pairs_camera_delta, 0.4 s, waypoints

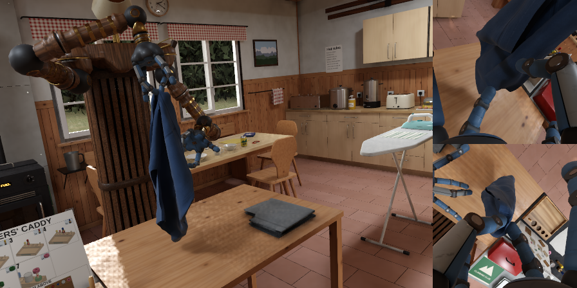R -216 -200 1170, 29 96 3, -76 26 -60, 0, tips 0 -9 178, 116 0 177, 3 11 177, -116 0 177. L -128 58 1340, -24 57 -78, -38 -80 -47, 54, tips 0 37 179, 144 0 160, 0 -37 179, -143 0 160. Base. Camera 1481, -10 -98 -20

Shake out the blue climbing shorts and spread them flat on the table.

R: position x=-2 y=-1 z=+0 rotation rx=-0.1 ry=-0.1 rz=-0.1 grip=-1 thumb thumb_x=+0 thumb_y=+30 thumb_z=-24 index index_x=+0 index_y=+0 index_z=+0 middle middle_x=-3 middle_y=-41 middle_z=-35 ring ring_x=+0 ring_y=+0 ring_z=+0 | L: position x=+4 y=+6 z=-33 rotation rx=+2.8 ry=-2.7 rz=+8.4 grip=+1 thumb thumb_x=+0 thumb_y=+0 thumb_z=+0 index index_x=+3 index_y=+0 index_z=-3 middle middle_x=+0 middle_y=+0 middle_z=+0 ring ring_x=-4 ring_y=+0 ring_z=-4
